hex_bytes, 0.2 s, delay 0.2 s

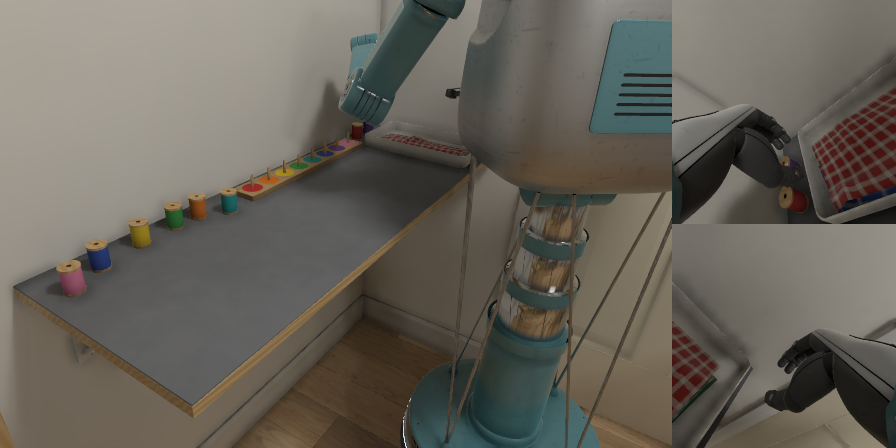R 428 362 1261, 26 94 22, 49 -33 81, 40, tips 15 19 124, 21 74 125, 4 74 125. L 141 353 1384, 4 98 21, -40 21 -89, 40, tips 15 -19 124, 21 -74 125, 4 -74 125. Base. Camera 461, 1 47 88, 100 -3 0

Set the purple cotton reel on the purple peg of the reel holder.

80080080080080080095C8008008008008008008008008007307168A071F746738954800800800800800800800800800800800800
